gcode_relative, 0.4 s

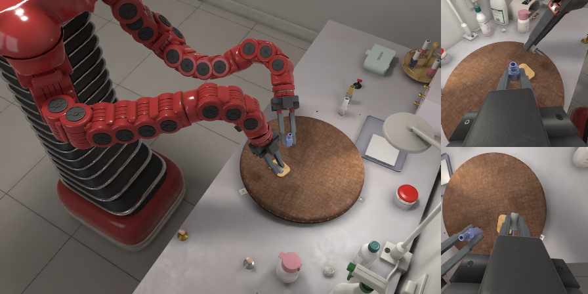R 741 40 80, 42 10 -90, -24 -95 -22, 16. L 725 143 82, 51 -66 -55, -79 -61 0, 21. Camera 941 -619 1129, -30 49 -82, 85 52 0

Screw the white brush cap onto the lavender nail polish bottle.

T1 G91 G1 X-5.3 Y-2.1 Z14.6 A3.8 B-3.3 C5.7 S11.7
T2 G91 G1 X-3.1 Y-5.3 Z1.3 A0.4 B0.3 C-2.7 S13.0
